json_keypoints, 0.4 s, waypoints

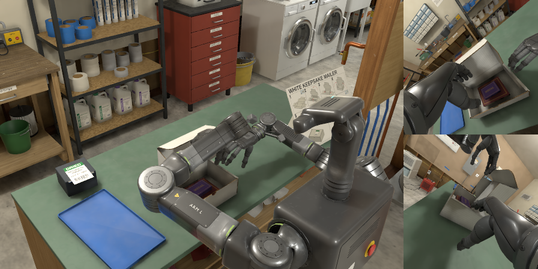R 518 -217 934, 1 54 -84, 6 84 54, 96, tips 15 -12 123, 21 104 125, 4 106 125, -13 107 122, -28 104 103. L 479 -33 1085, 11 0 -99, -99 1 -11, 63, tips 15 -8 125, 21 -86 126, 4 -86 126, -12 -87 122, -27 -88 109. Base. Camera -290 721 1869, 61 -57 -54, -68 -74 1
{"right": {"points": [516.2, -281.3, 1035.3, 514.3, -265.8, 903.0, 520.8, -168.1, 965.2], "thumb": [15.4, -12.4, 122.9], "index": [20.9, 104.2, 124.7], "middle": [4.2, 106.3, 125.3], "ring": [-12.7, 107.4, 121.8], "little": [-27.7, 103.6, 102.6]}, "left": {"points": [466.0, -33.1, 1204.6, 437.9, -32.6, 1080.9, 520.2, -33.0, 1089.8], "thumb": [15.1, -8.2, 124.6], "index": [20.9, -85.9, 125.6], "middle": [4.1, -85.9, 125.6], "ring": [-12.4, -86.7, 121.8], "little": [-27.4, -88.3, 109.1]}, "base": [0.0, 0.0, 0.000]}

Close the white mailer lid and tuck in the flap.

{"right": {"points": [516.1, -276.7, 1012.4, 516.4, -260.1, 880.2, 518.5, -162.8, 943.2], "thumb": [15.4, -12.6, 123.3], "index": [22.4, 104.1, 125.0], "ring": [-12.6, 107.4, 121.9], "little": [-28.0, 105.2, 102.3]}, "left": {"points": [520.3, -44.8, 1294.1, 491.9, -44.3, 1170.3, 574.8, -44.7, 1179.4], "thumb": [15.2, -7.7, 124.6], "index": [20.9, -86.6, 125.6], "middle": [4.6, -86.2, 125.6], "ring": [-12.5, -86.5, 121.8], "little": [-27.9, -88.7, 109.2]}, "base": [0.1, 0.3, 0.000]}
